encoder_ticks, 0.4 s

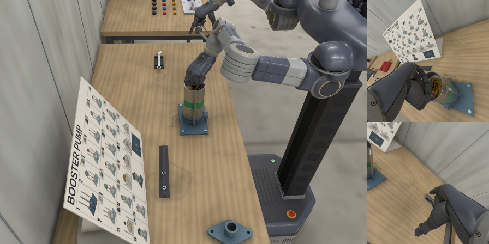R joints 88 82 -62 121 82 -85 25, 397 -320 253, 0 0 -100, 100 9 0, 72, tips 15 -12 123, 15 105 124, 6 43 74, -10 40 66, -21 39 60. L joints 3 106 -99 93 75 -103 125, 459 2 195, 0 -1 -100, -79 -62 0, 1, tips 18 -35 105, 19 -59 107, 6 -43 66, -10 -41 58, -21 -40 53. Torso joints 550. Base. Camera 588 984 959, -6 -71 -70, -100 7 2
3051,2986,1347,3428,2979,1085,2332,72,15,-12,123,15,105,124,6,43,74,-10,40,66,-21,39,60,2077,3252,926,3103,2906,882,3470,1,18,-35,105,19,-59,107,6,-43,66,-10,-41,58,-21,-40,53,550,0,0,2048

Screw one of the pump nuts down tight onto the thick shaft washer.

3049,2987,1347,3426,2978,1085,2332,72,15,-12,123,15,106,124,6,43,74,-10,41,66,-21,38,60,2187,3263,941,3215,2833,1055,3236,0,21,-57,91,23,-39,93,6,-44,63,-10,-42,57,-21,-41,52,550,0,0,2048
